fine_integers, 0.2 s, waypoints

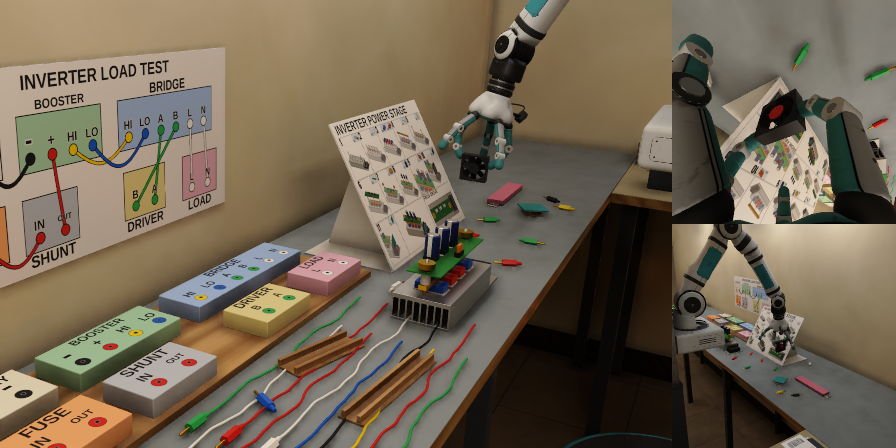R 527 -13 153, 19 19 -96, -14 98 17, 158, tips 0 -110 135, 36 -11 148, 64 89 135, -64 88 135, -35 -11 147. Base. Camera 37 1657 523, 43 -85 -30, -89 -46 5
52712,-1332,15289,-1750,29214,2689,15810,0,-10967,13483,3616,-1077,14766,6439,8889,13534,-6439,8836,13503,-3535,-1102,14723,0,0,0

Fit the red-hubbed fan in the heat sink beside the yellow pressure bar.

52467,3879,15481,-1611,29216,2693,15810,0,-10965,13521,1411,-878,13972,6434,8857,13483,-6449,8837,13495,-1313,-957,13866,-9,15,0
